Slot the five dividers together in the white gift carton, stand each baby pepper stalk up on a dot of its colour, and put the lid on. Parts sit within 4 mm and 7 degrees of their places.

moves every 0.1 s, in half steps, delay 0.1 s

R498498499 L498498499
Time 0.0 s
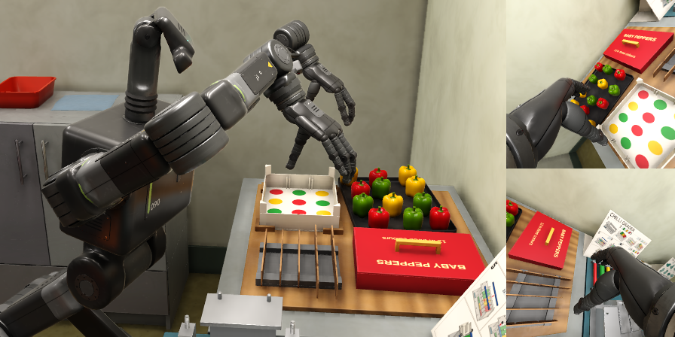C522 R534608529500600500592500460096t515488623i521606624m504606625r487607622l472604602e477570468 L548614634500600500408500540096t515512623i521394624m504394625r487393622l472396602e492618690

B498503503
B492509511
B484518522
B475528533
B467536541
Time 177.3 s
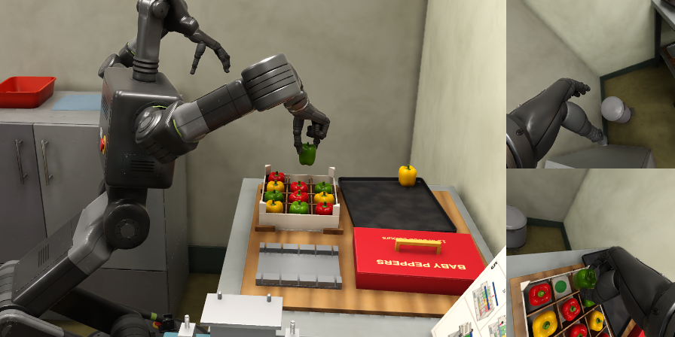C522 R537641647501600499576500565027t515519624i515575626m507545563r490542556l478542551e511571555 L466614767500600500404500471096t515512623i521394624m504394625r487393622l472396602e387618773

R484532504e511508511
R496518499
hold
hold
hold
R501498498
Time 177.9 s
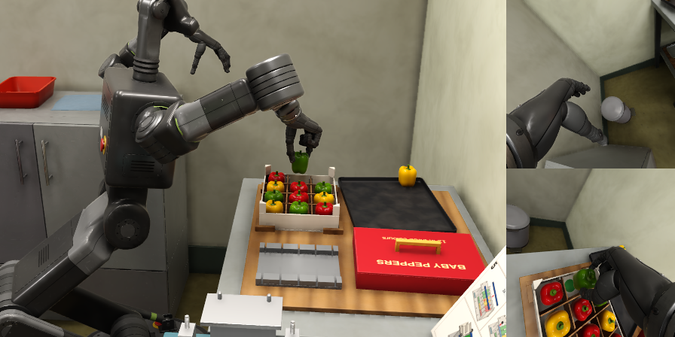C522 R535645648500600500576500565027t515519624i515575626m507545563r490542556l478542551e512572556 L466614767500600500404500471096t515512623i521394624m504394625r487393622l472396602e387618773

hold
hold
R503500497
hold
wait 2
R499512496
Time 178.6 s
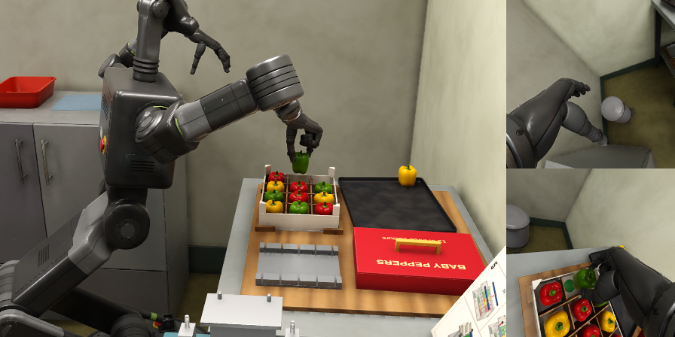C522 R535645648500600500576500565027t515519624i515575626m507545563r490542556l478542551e512573556 L466614767500600500404500471096t515512623i521394624m504394625r487393622l472396602e387618773

R497528495
R497540495
R499544496
R501544498
R499542498
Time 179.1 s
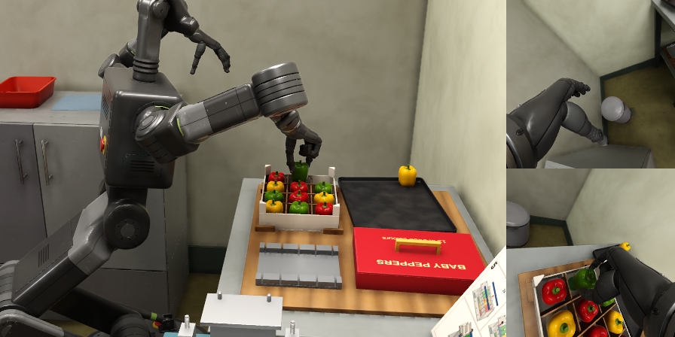C522 R535655648500600500576500565027t515519624i515575626m507545563r490542556l478542551e516578557 L466614767500600500404500471096t515512623i521394624m504394625r487393622l472396602e387618773

R498536499
R499528498
R501516498
hold
hold
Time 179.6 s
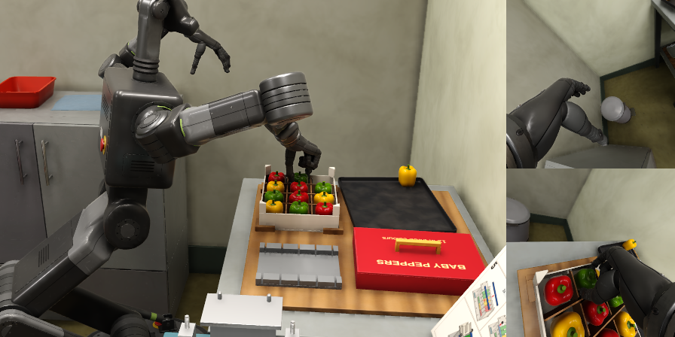C522 R535661648500600500576500565027t515518624i515575625m507545563r490542556l478542551e518581558 L466614767500600500404500471096t515512623i521394624m504394625r487393622l472396602e386618773

hold
Rt500504499i500496499
R501502498t501500500i500499500
Rt500499500i500501500
Rt500499500i500502500
R499500498t500498500i500502500
Rt500498500i500502500
Rt500498500i500502500
R501496498t500499500
R501480498
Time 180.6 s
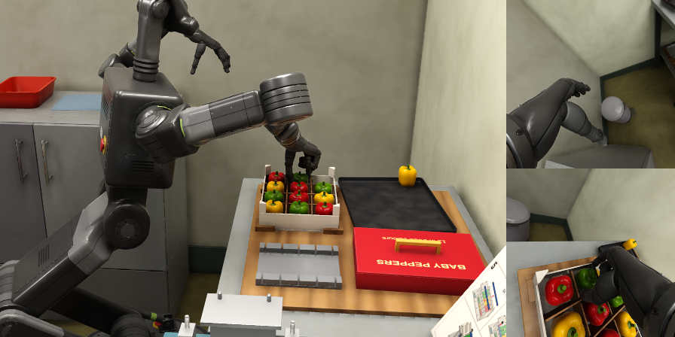C522 R535661648500600500576500565031t515515624i515578625m507545563r490542556l478542551e518582558 L466614767500600500404500471096t515512623i521394624m504394625r487393622l472396602e387618773

R502460499500502500500
R512434501500504500500m500500501r500500501l500500501
R528420503500508500500i500499500m500499505r500500503l501498504
R562426508500514500500m500499506r500499504l500499503
R589448515500522500500m500500506r500498507l500499504e502478530
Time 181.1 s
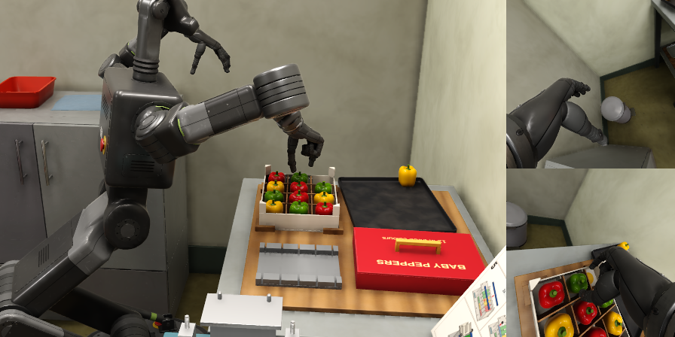C522 R538648648500600500578500562032t515515624i515579625m507544566r490542558l478541553e515575558 L466614767500600500404500471096t515512623i521394624m504394625r487393622l472396602e387618773

R609470519500528500500m500500506e514488547
R615482520500530500500m500499505r500500504e520496555
R617490519500530500500r500500502l501500502e524504558
R617494519501528498500r500500502e527510563
R615498518501528498500e527516569
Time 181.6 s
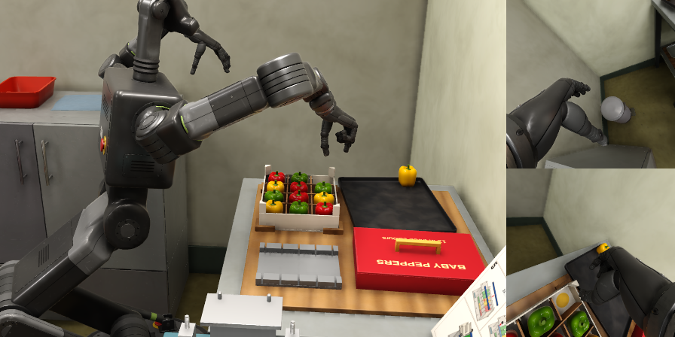C522 R565642653499600500590501543031t515515624i515578625m507543573r490541565l478540557e520575571 L466614767500600500404500471096t515512623i521394624m504394625r487393622l472396602e386618773

R615500520501530498500l500500502e527522576
R615502520501530498500m499500501e526530579
R617502521501530498500e524536587
R615508518501530498500l500499501e524548595
R609512519501528498500
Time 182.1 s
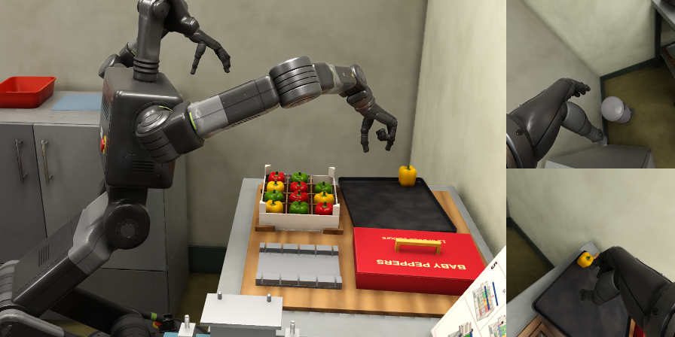C522 R591643658499600500598501521031t515515624i515578625m506543574r490540566l478540559e525580587 L467614767500600500404500471096t515512623i521394624m504394625r487393622l472396602e387618773

R591520516501522498500
R570530510501518498500
R542532505501512498500l501500500
R518528501
R505516497
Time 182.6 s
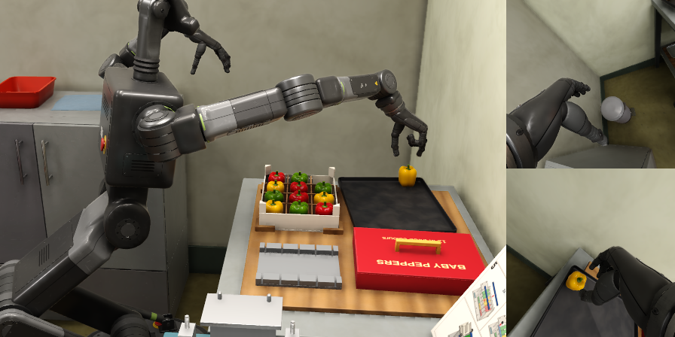C522 R612649662499600500600501503031t515515624i515578625m506543574r490540566l479539559e529596608 L467615767500600500404500471096t515512623i521394624m504394625r487393622l472396602e386618773

hold
hold
hold
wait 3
R496496499
hold
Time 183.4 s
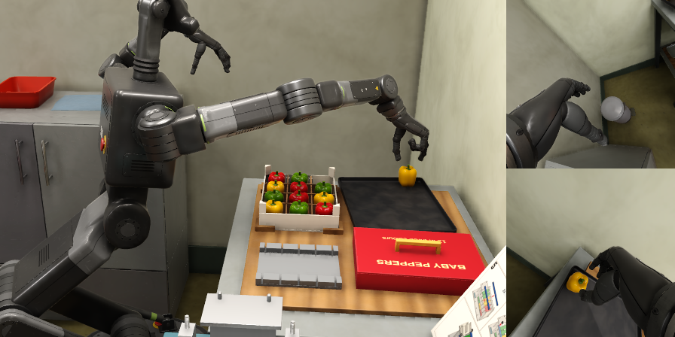C522 R613651662499600500600501503031t515515624i515578625m506543574r490540566l479539559e529597608 L466614767500600500404500471096t515512623i521394624m504394625r487393622l472396602e386618773

hold
hold
R499510496
R501524496
R501538498
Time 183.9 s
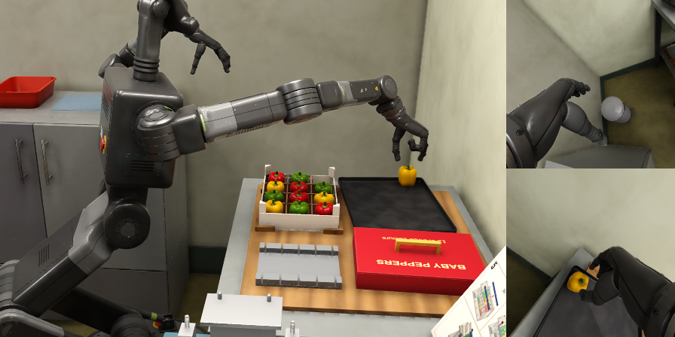C522 R613653662499600500600501503031t515515624i515578625m506543574r490540566l479539559e529598608 L466614767500600500404500471096t515512623i521394624m504394625r487393622l472396602e386618773

R501538498
R499534498
R499526498
R497516497
hold
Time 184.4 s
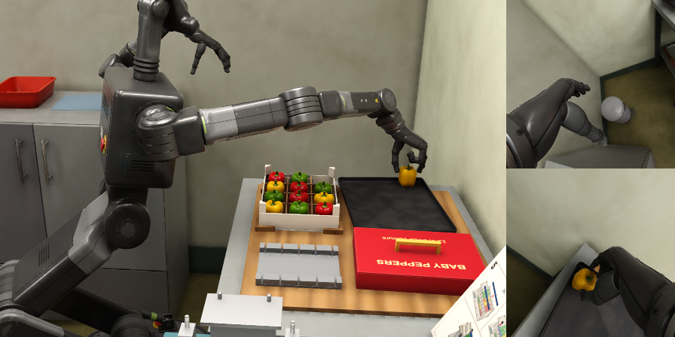C522 R613661662499600500600501503031t515515624i515578625m506543574r490540566l479539559e530602608 L467614767500600500404500471096t515512623i521394624m504394625r487393622l472396602e386618773

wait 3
Rt500505500i500495500
R499498498
Ri500495500
hold
Rt500507499i501492499m501500497r500500498l500500498
Rt500508499i501491499r500500497
Rt500510498i501490498m500500497l501500497
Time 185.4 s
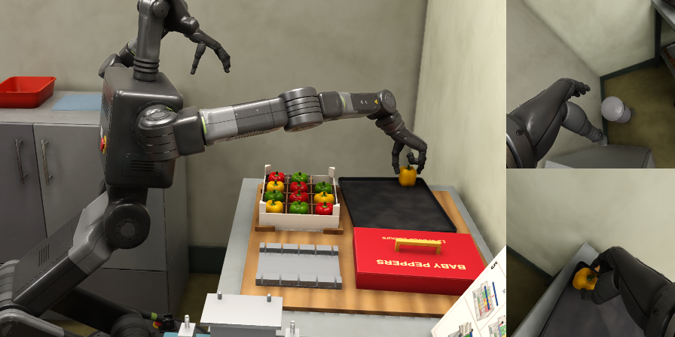C522 R613661662500600500600500503027t515517625i515576626m506543573r490540565l479539559e530602608 L466614767500600500404500471096t515512623i521394624m504394625r487393622l472396602e386618773

R499496498m500500497r500500497
R499480498m500500497r500500497l501500498
R499458498m500500497l500500498
R499428498501502498500t501509499m500500497r500500497l500500498
R491408495501504498500
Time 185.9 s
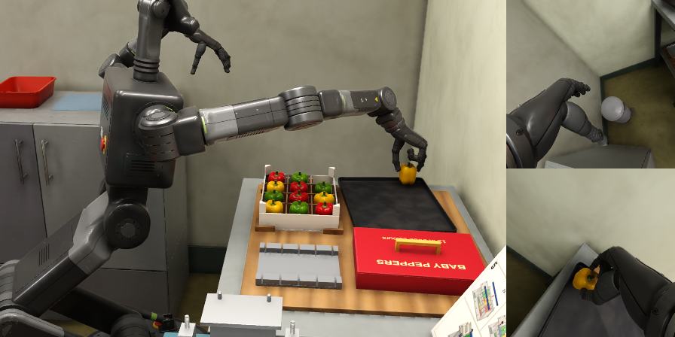C522 R613656662500600500600500503026t515518624i515575625m506543568r491540561l479540555e529599608 L467614767500600500404500471096t515512623i521394624m504394625r487393622l472396602e386618773

R468402489500512500500m500500497r500500497l500500498
R439412482500524500500
R415436475500534500500
R404458472500540500500m500501498r499501499l500501499
R400478473499540502500
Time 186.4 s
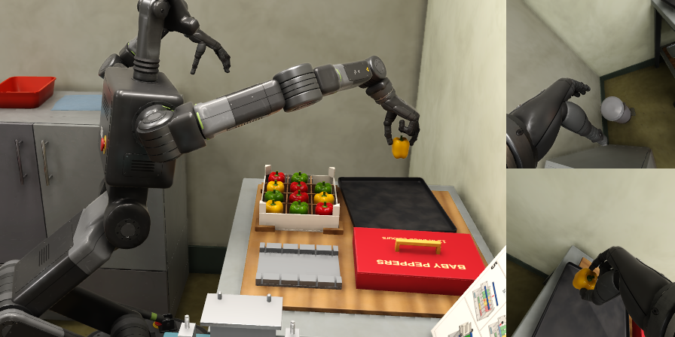C522 R600636659501600500599499485026t515518624i515574625m506543565r491540558l479540553e526582598 L466614767500600500404500471096t515512623i521394624m504394625r487393622l472396602e386618773

R400488473499542502500
R400496473499542502500t502510499m500501499r500501499l500501499
R400498471499542502500
R398502473499542502500
R398506473499542502500r500502499e485474494
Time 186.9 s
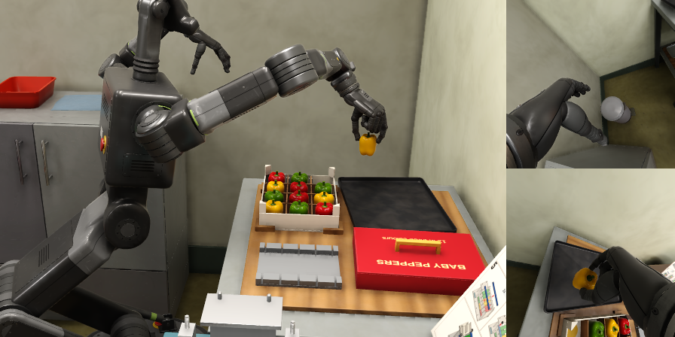C522 R576634653501600500588499452027t516518624i515575625m506545563r490541557l478541551e522573592 L467614767500600500404500471096t515512623i521394624m504394625r487393622l472396602e386618773

R400512473499540502500e485474502
R405520475499538502500e484474506
R419534478499534502500e491486510
R439544482499526502500e499500512
R464544488499516504500
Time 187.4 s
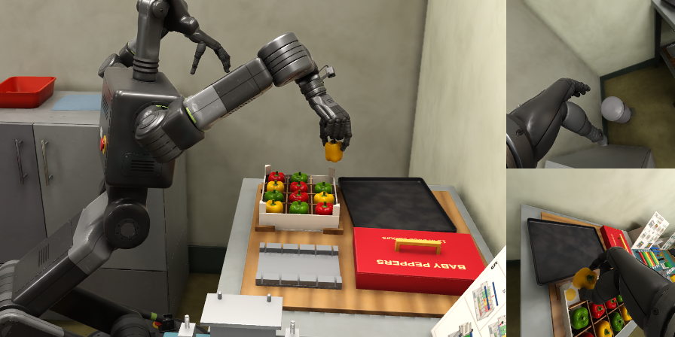C522 R554639647501600500569499427027t516518624i515575625m506545563r490543556l478541551e519569592 L466614767500600500404500471096t515512623i521394624m504394625r487393622l472396602e387618773

R483534493
R495518497
hold
hold
hold
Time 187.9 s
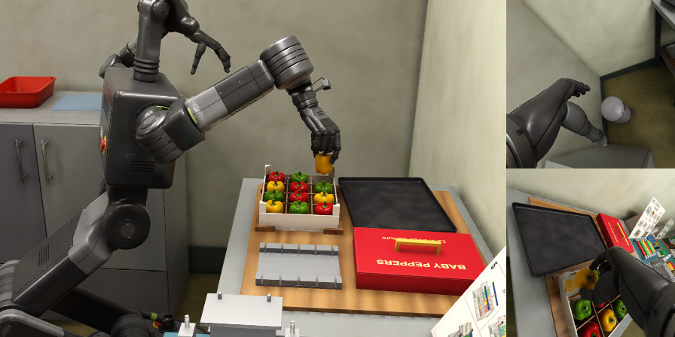C522 R551645646500600500565500424027t516518624i515575625m506545563r490543556l478541551e520570593 L466614767500600500404500471096t515512623i521394624m504394625r487393622l472396602e387618773

R499512498
R497528497
R495540497
R497542497
R499542498
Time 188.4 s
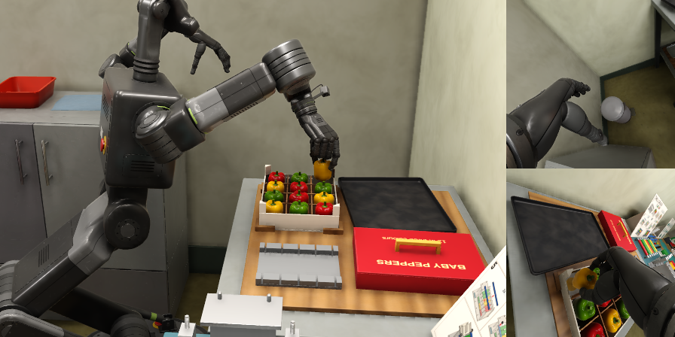C522 R550652646500600500565500424027t516518624i515575625m506545563r490543556l478541551e522574594 L466614767500600500404500471096t515512623i521394624m504394625r487393622l472396602e387618773

R499542498
R499536498
R499528498
R499514498
Rt500509499
